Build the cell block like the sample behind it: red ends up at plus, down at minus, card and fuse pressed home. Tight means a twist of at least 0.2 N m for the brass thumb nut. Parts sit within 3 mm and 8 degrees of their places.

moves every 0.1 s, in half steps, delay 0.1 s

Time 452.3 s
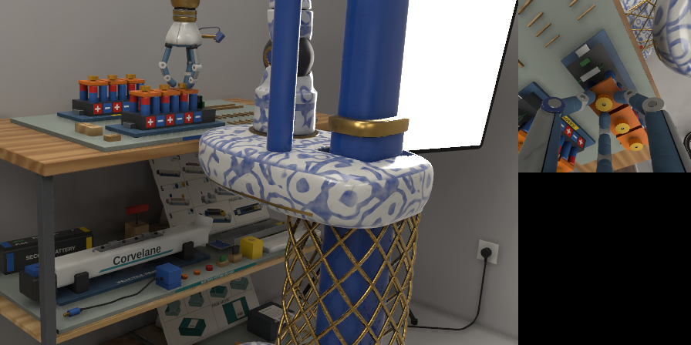C514 R451551668500600500473500404032t500476647i521512646m479512646e506444626

R500500500500434500500t500505500i496498500m504498500
R502500499500482500500t500499500i496498500m504498500
R502498499500542500500t500499499i501500500m504498500
R500500500501588502500t500506498i497498498m504498498
R500500500501608502500t500510497i492496496m507495496
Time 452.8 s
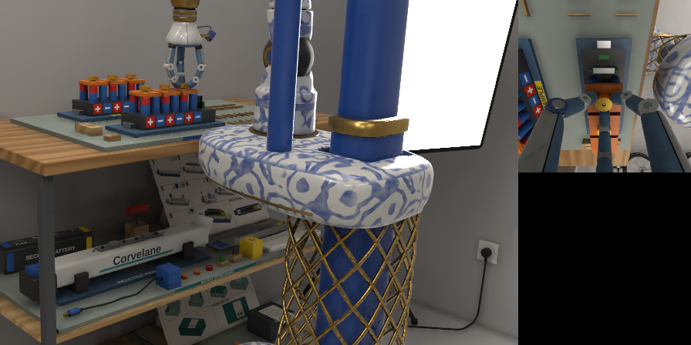C514 R451551668500600500521500402024t500479647i517509647m483510647e505444626

R500500500500612500500t500512495i488493494m510492493
R500500500500612500500
R500498500500612500500m510491494
R500498500500614500500t500510496
R500498500500614500500
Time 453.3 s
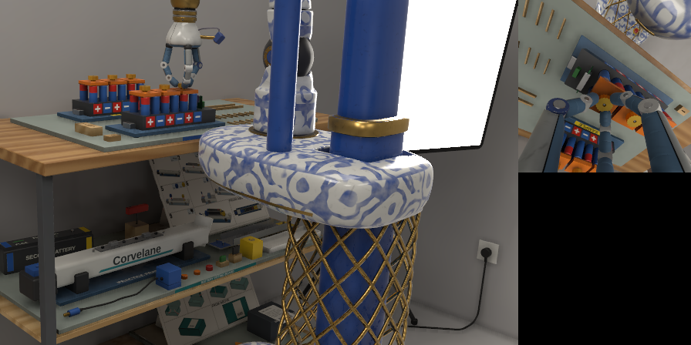C514 R451551669500600500428500430021t500481646i515509646m484510646e506444626

R500498500500612500500
R500498500500612500500
R502498499501612502500
R502498499501612502500
R502498499500612500500
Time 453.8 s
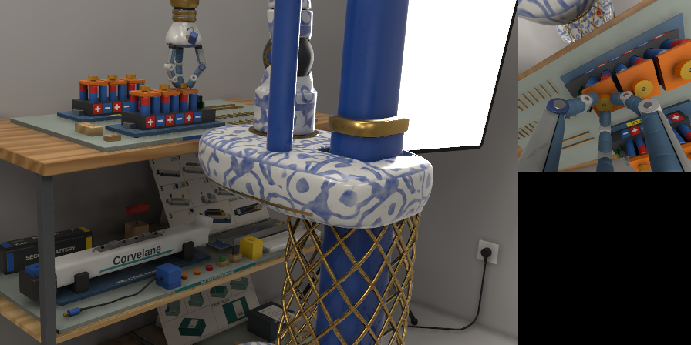C514 R451551669500600500404500527021t500482646i515509646m484510646e505444626

R500498500500612500500m509490494
R500498500500612500500
R502498499500612500500
R502498499500612500500
R502498499503612501500
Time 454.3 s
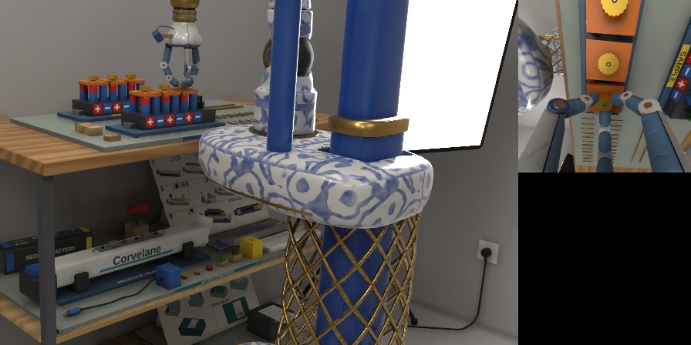C514 R451551669500600500464500593021t500482646i515509646m484510646e505445626

R502498499502612499500
R502498499500612500500
R500500500500612500500
R501498497501612502500
R501498497503612501500
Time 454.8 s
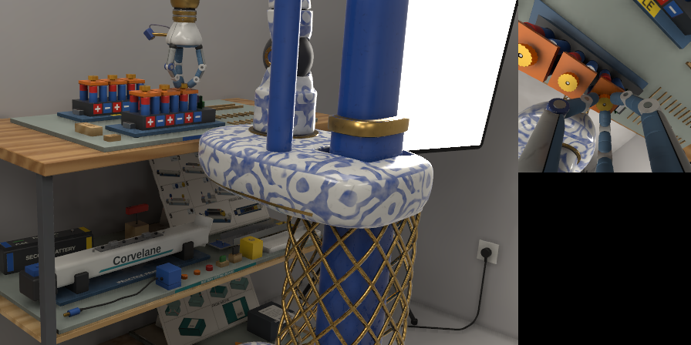C514 R451551669500600500569500572021t500482647i516509646m484510646e505445626

R500498500500612500500
R500498500500614500500i487496494m507489495
R500500500500606500500
R500498500500568500500
R500498500
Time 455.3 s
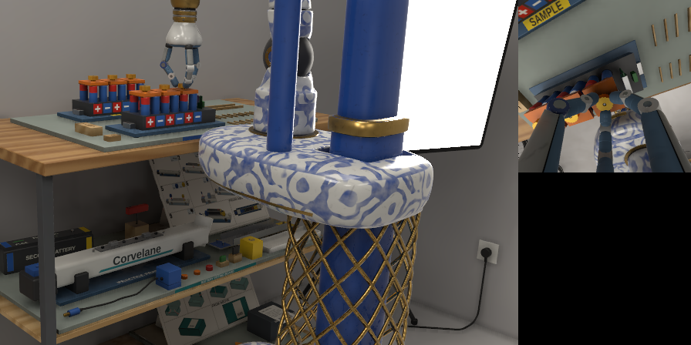C514 R451551669500600500599500488021t500481647i517507646m485510646e505444626

Ri485499494
hold
Rt500507497i490498496m506493497
Rt500502499i496500499m502497499
Rt500499500i501500500m499500500
Rt500499500i501501500m499501500
Rt500498500i501501500m498501500
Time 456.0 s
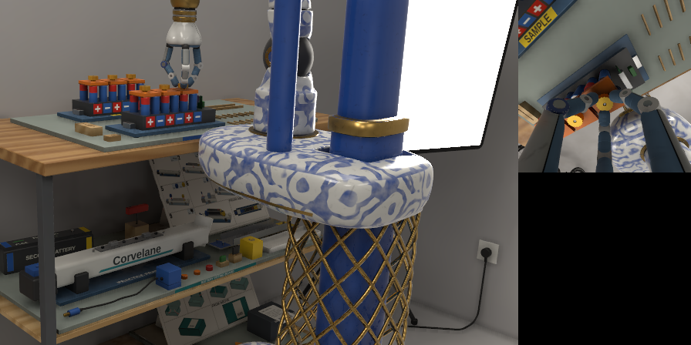C514 R451551669500600500595500469023t500481647i519506646m484509646e505444626

Rt500498500i502502500
Rt500497500i503502500m497501500
Rt500497500i502502500m498501500
Ri501503500m498501500
Ri500503500m499501500
R500496500i499503500m499501500
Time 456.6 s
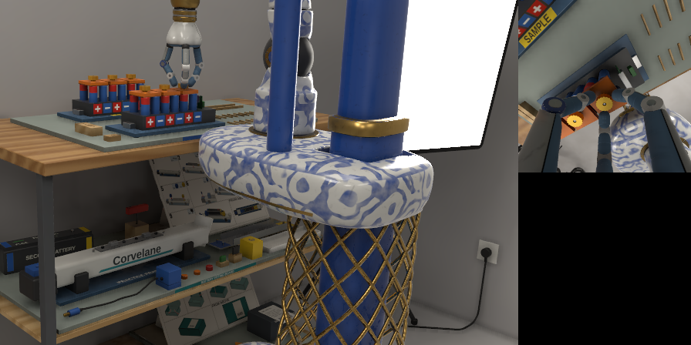C514 R451551669500600500595500469031t500476647i522509646m480511646e505444626

R500480500
R500464500
R502460499
R500466500
R500480500
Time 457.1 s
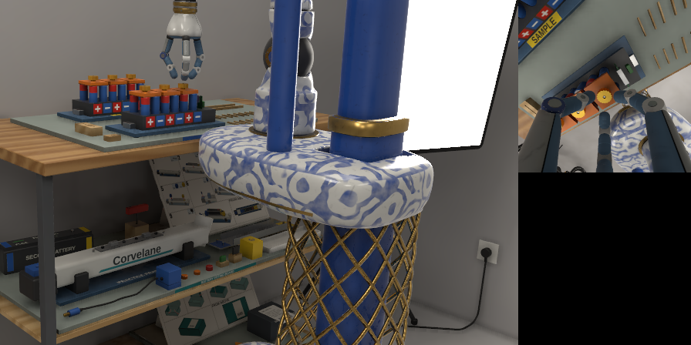C514 R451546668500600500595500469032t500476647i521512646m479512646e508444624

R500492500
hold
hold
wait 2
R500502500
hold
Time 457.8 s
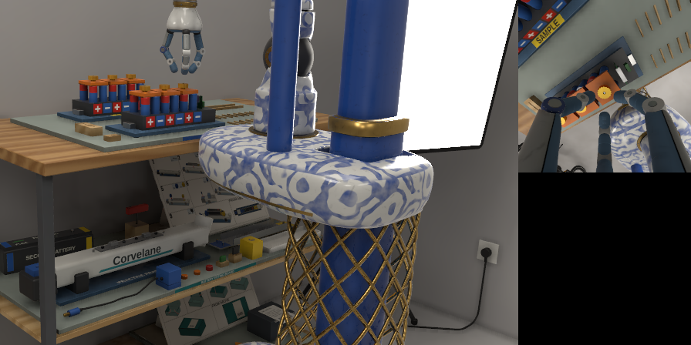C514 R451542669500600500595500469032t500476647i521512646m479512646e509444623

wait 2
Rt500497501i503502501m497502501
Rt500483505i514509505m485509505
Rt500466505i532519505m468519505
Rt500456500i542524500m458524500
Rt500462495i535520495m465520495
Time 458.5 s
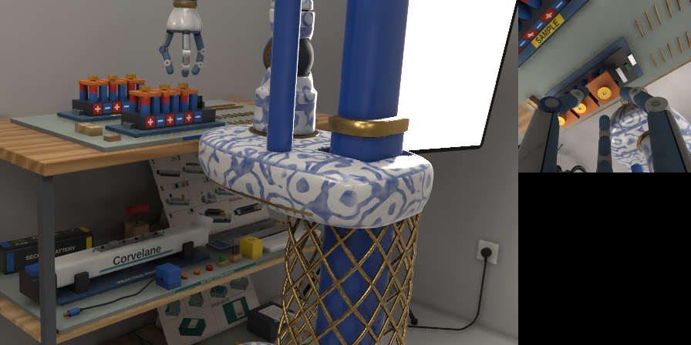C514 R451543668500600500595500469067t500458652i536521652m464521651e509444623

Rt500475494
Rt500489497
hold
Rt500499500
Ri501501500
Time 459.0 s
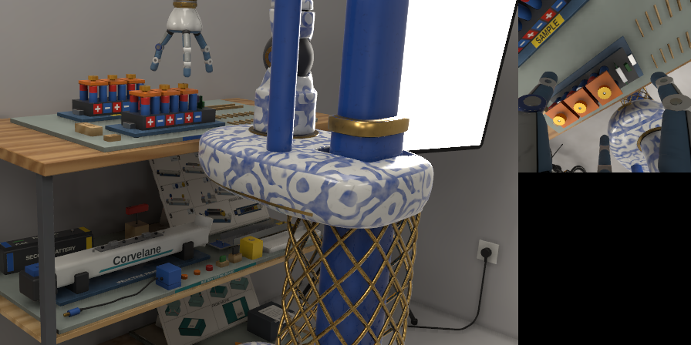C514 R451543668500600500595500469142t500418647i570540647m430540646e509444623

Rt500502500i499500500m501499500
R500500500500482500500t500508500i494496500m506496500
R500502500500458500500t500512500i490494500m511494500
R500504500500440500500t500511500i491494500m510494500
R500504500500432500500t500508500i491495500m510494500
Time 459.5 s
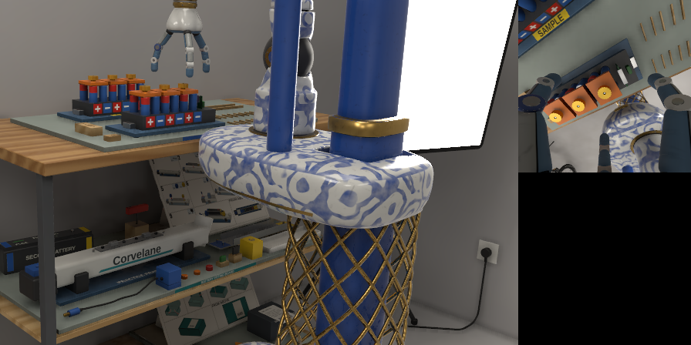C514 R451543668500600500599500483132t500426647i564537647m436536647e509444623

R500504500500428500500t500506500i491495500m510494500
R500504500500428500500t500505500i490495500m510494500
R500502500500428500500t500506500i491495500m510494500
R500502500500426500500t500507500i490495500m511494500
R500504500500428500500t500508500i490494500m511494500
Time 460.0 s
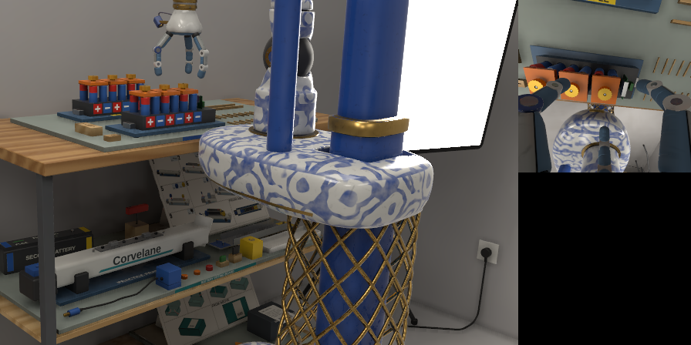C514 R451544668500600500588500547101t500437647i550529647m452527647e508444623

R500504500500428500500t500508499i490494499m511494495
R500504500500428500500t500508499i490494494m511494490
R500504500500428500500t500508500i490494490m511494487
R500504500499428498500t500509499i489494488m509495491
R500502500499428498500t500512493i490494491m509495495
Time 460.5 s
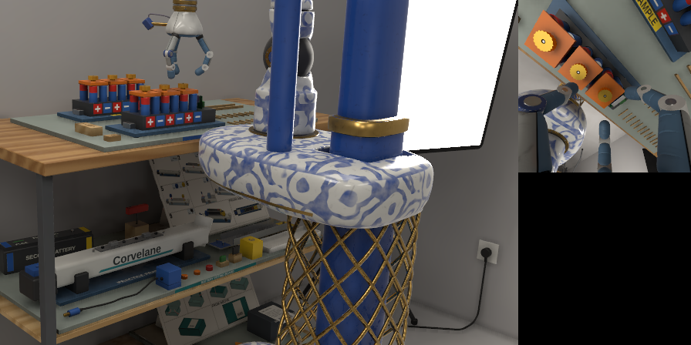C514 R451545668500600500540500592066t500450646i534519641m470517637e508444624

R500502500500426500500t500512490i491495495m503498498
R500504500500428500500t500512488i498499498m504498499
R500504500500428500500t500511492i496498499
R500504500500428500500t500508496i498498500
R500502500500428500500t500506499
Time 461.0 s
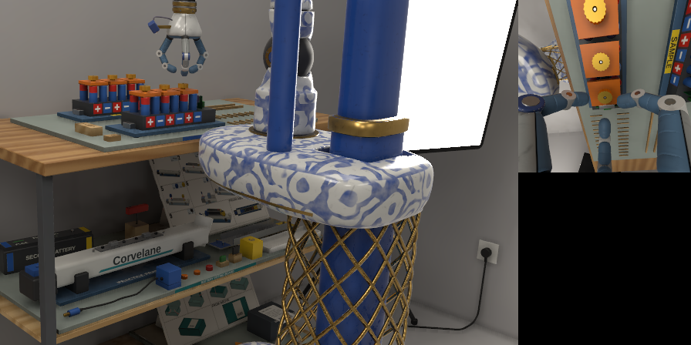C514 R451546668500600500474500597039t500469633i523514632m478513632e507444624

R500502500500428500500t500496503i497498499m503498499
R500502500499434498500t500493502i499500500m500500501
R500502500499442498500t500500499
R498502501500462500500t500506497i498499499m501499499
R500502500500484500500t500512495i491495495m509494495
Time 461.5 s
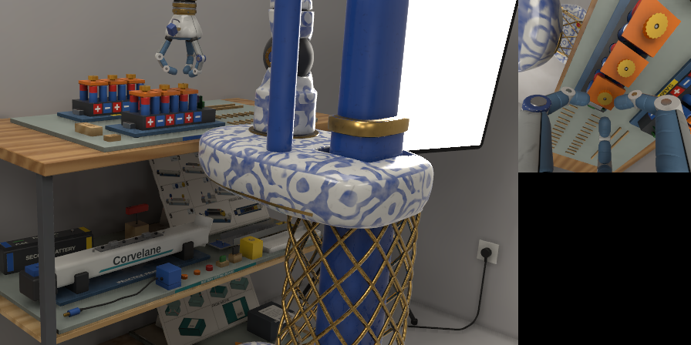C514 R451547668500600500426500567036t500469635i520512632m480512632e507444624

Rt500504500i501500501m499500500
Ri503502502m497502502
hold
hold
hold
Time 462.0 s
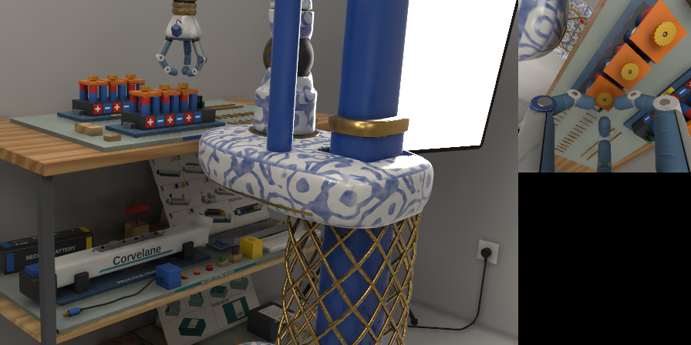C514 R451547668500600500418500558031t500476633i520512632m479512633e507444624

R500514500
R501528502
R499534503
R501530502
R501522502
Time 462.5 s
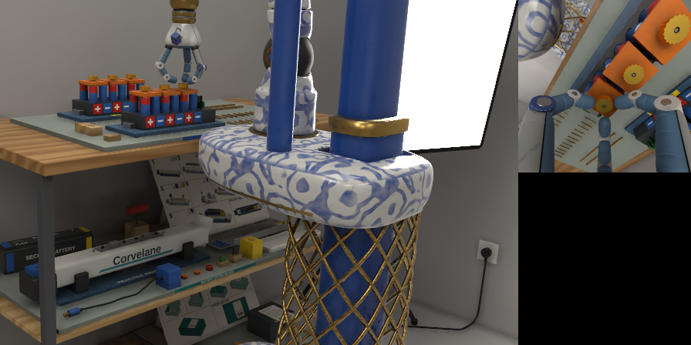C514 R451553669500600500419500558032t500476633i520512633m479512633e505445626

R501514502
hold
Rt500504500i498499500m503499500
Rt500506500i496497500m507496500
Rm504497500
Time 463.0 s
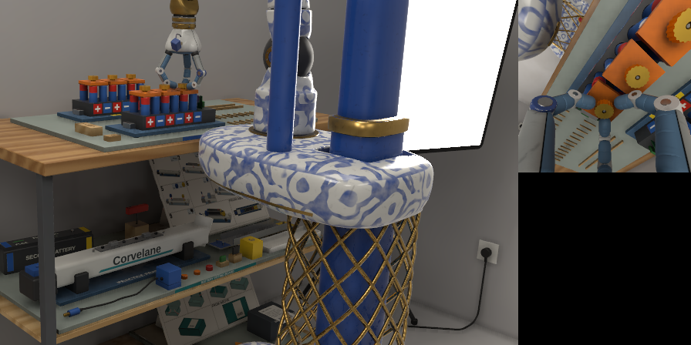C514 R451555669500600500419500558029t500478633i520511633m480512633e503445628

Rt500499500i496497500m504497500
Rt500499499i499500499m501499499
Rt500505496i493496495m508495494
Rt500512493i486492490m515492489
Rt500515491i482490486m519489485
R500498500500504500500m518490486
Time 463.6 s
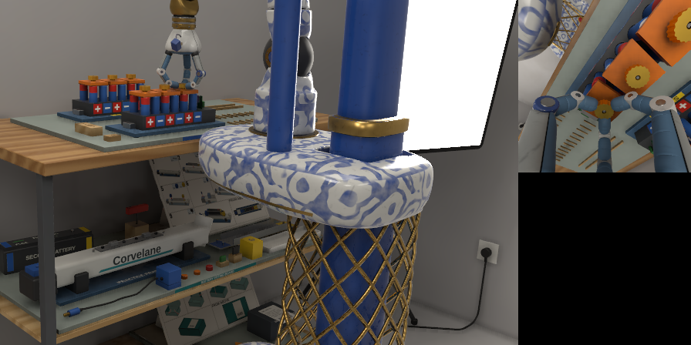C514 R451555669500600500419500558020t500481632i516509632m485508632e503445628

R500498500501524502500t500513492m517490487
R499498498501546502500
R499498498500558500500
R497498499500562500500
R498498501500562500500
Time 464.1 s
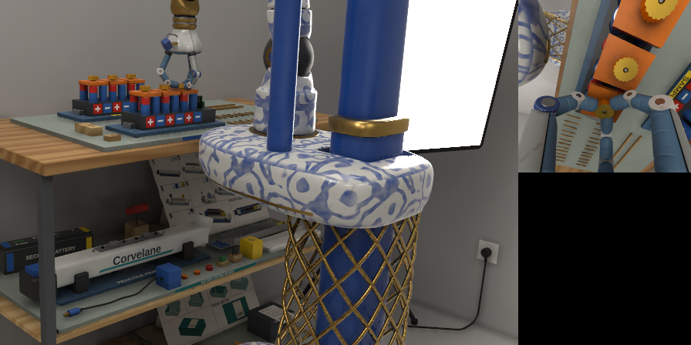C514 R451555669500600500438500578019t500482632i517507631m487511631e503445628

R500498500501562502500i482495488m513485487
R500498500501562502500
R500498500500562500500i481497488m512483487
R498498501500562500500
R498498501500558500500i480498488m511482487
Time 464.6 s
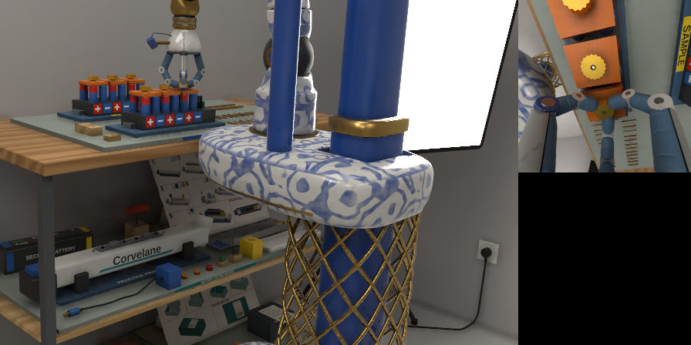C514 R451556669500600500490500599019t500482632i517504631m489513631e503445628

R500498500500538500500
Ri482501489m511479486
Ri482502489m510478486
hold
Rt500510494i486499492m510483489
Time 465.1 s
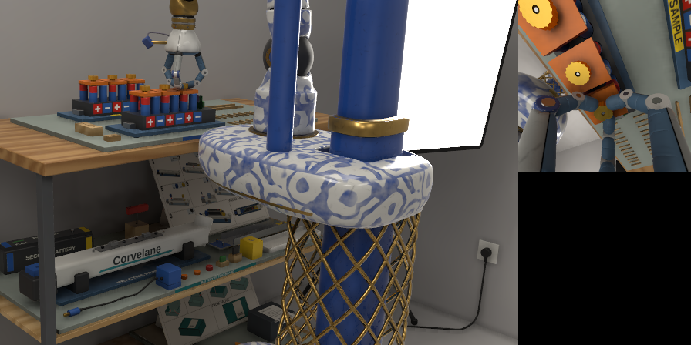C514 R451556669500600500517500599019t500482632i515502630m489514631e502445628

Rt500503498i495500498m504494497
Rt500499500i500501500m500500501
Rt500499500i500501500m499500500
Rt500498500i501502500m498500500
Rt500498499i501502499m497500499
Rt500496499i502503499m496501499
Rt500497500i502503499m496501500
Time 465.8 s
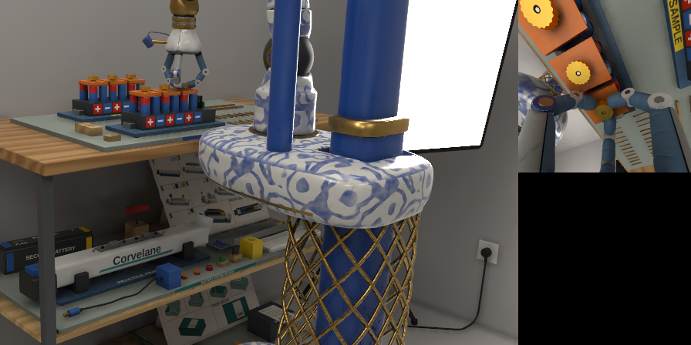C514 R451555669500600500517500598024t500479632i518503631m488516632e503445628

Rt500499500m498501500
Ri502503501m497499501
R500494500t500500501i501504502m497497501
R500472500i500505502m496496501
R499452498500494500500
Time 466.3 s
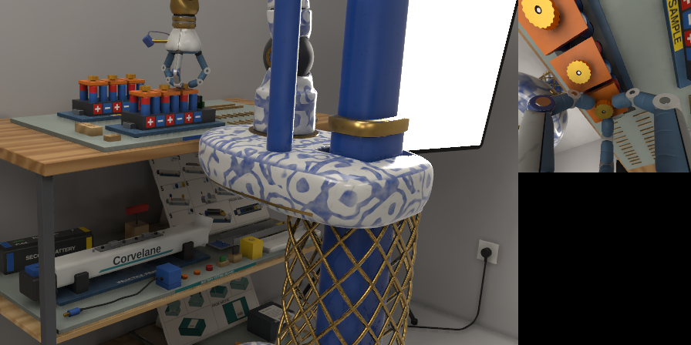C514 R451555669500600500517500598030t500476632i521507631m482515632e503445627

R490458489500466500500
R478476478500436500500i500502500m499499500
R470492472500418500500
R471498469500412500500
R471500469499410498500
